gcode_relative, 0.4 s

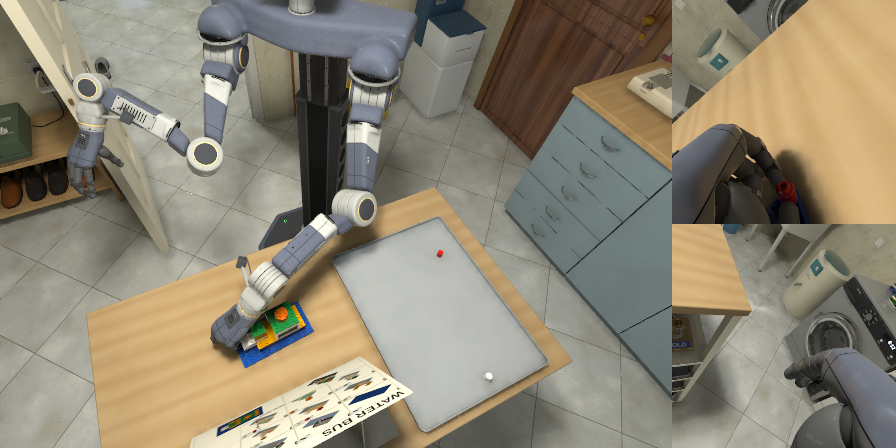R 470 -401 1041, 0 0 -100, 100 0 0, 96, tips 15 -12 123, 21 106 124, 4 106 125, -13 107 122, -28 104 102. L 684 78 867, 5 3 -100, -79 62 -2, 5, tips 19 -32 107, 18 -59 108, 6 -45 63, -10 -43 56, -22 -42 51. Base. Camera 912 404 1845, -55 -18 -82, -36 93 4

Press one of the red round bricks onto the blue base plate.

T2 G91 G1 X0.0 Y0.0 Z0.0 A0.0 B0.0 C0.0 S11.7
T2 M100 (thumb) 0.5 3.6 1.1
T2 M100 (index) -0.1 -3.6 -0.7
